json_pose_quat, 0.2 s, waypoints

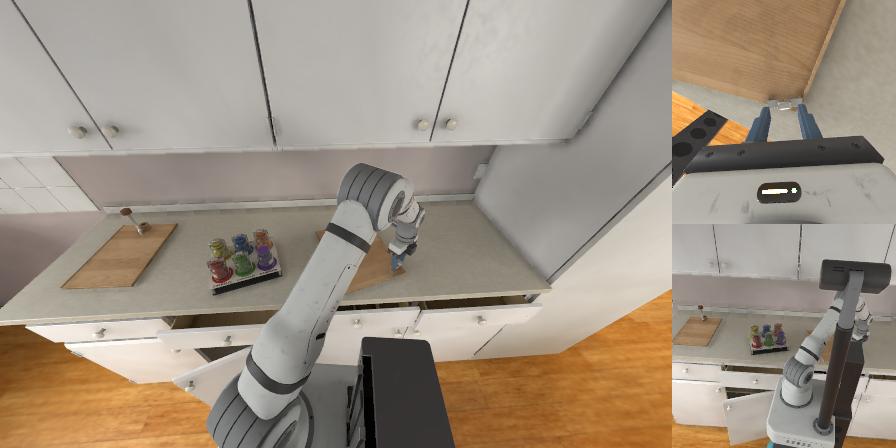R -280 -501 73, 0 1 -100, -70 -71 -1, 39. Base. Head -87 41. Camera -72 66 742, 4 -75 -66, -100 -5 0
{"arm": {"position": [-0.280, -0.501, 0.073], "rotation": [0.003, -0.925, 0.380, 0.000], "gripper": 0.039}, "base": [0.000, 0.000, 0.000], "head": [-1.517, 0.714]}

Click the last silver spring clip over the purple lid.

{"arm": {"position": [-0.280, -0.501, 0.053], "rotation": [0.006, -0.923, 0.386, 0.002]}}
